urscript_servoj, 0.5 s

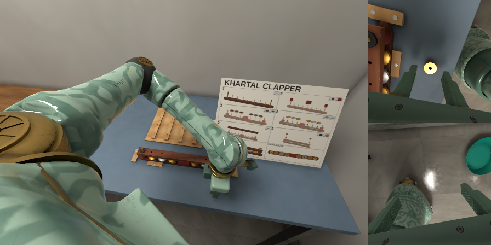R joints 34 -5 116 116 115 120 63, 47 -493 764, -1 0 -100, -72 -69 1, 110. L joints 84 36 -112 118 91 -84 57, 354 137 863, 1 1 -100, -83 -56 -1, 46. Torso joints 364. Base. Head 43 46. Camera 116 55 1402, 51 48 -72, 68 -73 0
servoj([0.5922, -0.0834, 2.0322, 2.0159, 2.0132, 2.0949, 1.1040]) # right
rq_move(0) # right
servoj([1.4713, 0.6236, -1.9523, 2.0666, 1.5804, -1.4623, 0.9916]) # left
rq_move(149) # left
set_torso([0.364])
set_base([0.000, 0.000, 0.0000])
set_head([0.7519, 0.7977])

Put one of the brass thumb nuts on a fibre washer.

servoj([1.4286, 0.6127, -1.9592, 2.0316, 1.5327, -1.4377, 0.9776]) # left
set_head([0.7501, 0.7978])
